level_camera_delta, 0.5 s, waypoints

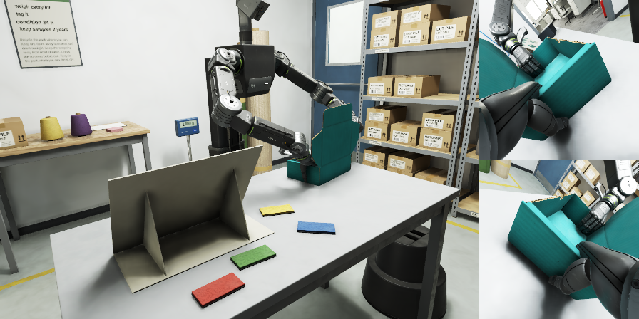R 260 467 1205, -1 100 -2, 71 2 71, 4, tips 14 30 104, 17 46 104, 3 47 103, -11 46 102, -22 46 91. L 438 465 1369, -2 100 -2, 76 3 65, 10, tips 13 -29 103, 17 -52 105, 4 -52 105, -11 -52 101, -23 -51 92. Base. Camera 1281, -2 29 96, 100 5 0

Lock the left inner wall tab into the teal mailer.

R498506499501501501496t503529485i500487494m500496498r501495498l500500500 L500509499499499501490t502483493i500509497m500502499r500502499l500500500 B500500500
